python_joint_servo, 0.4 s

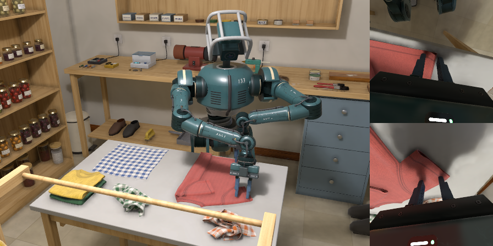R joints 82 6 -96 70 59 -80 91, 582 -12 817, 40 -15 -90, 36 93 1, 34. L joints 88 22 -104 122 80 -79 80, 308 34 814, 1 -1 -100, 37 93 -1, 28. Torso joints 324. Base. Camera 1729 -278 1661, -91 3 -41, 5 100 -2
right.servo_j([1.433, 0.106, -1.681, 1.230, 1.033, -1.389, 1.589])
right.gripper.move(0.034)
left.servo_j([1.530, 0.384, -1.807, 2.127, 1.397, -1.372, 1.388])
left.gripper.move(0.028)
torso.move(0.324)
base.move(0.000, 0.000, 0.000)

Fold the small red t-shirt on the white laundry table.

right.servo_j([1.429, 0.135, -1.679, 1.262, 1.033, -1.387, 1.593])
right.gripper.move(0.024)
left.servo_j([1.523, 0.357, -1.809, 2.115, 1.395, -1.379, 1.403])
left.gripper.move(0.011)
